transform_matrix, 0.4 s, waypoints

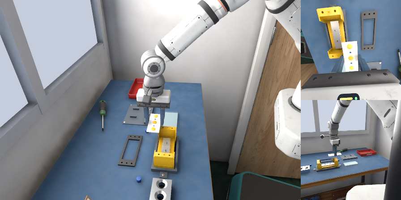R 579 297 891, 0 -1 -100, 96 29 0, 43. Camera 318 852 1371, 38 -76 -54, -90 -43 -3
matrix: -0.285 0.958 0.000 0.579 0.958 0.285 -0.008 0.297 -0.008 -0.002 -1.000 0.891; gripper: 0.043

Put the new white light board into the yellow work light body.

matrix: -0.286 0.958 -0.004 0.518 0.958 0.286 -0.006 0.347 -0.005 -0.006 -1.000 0.889; gripper: 0.039
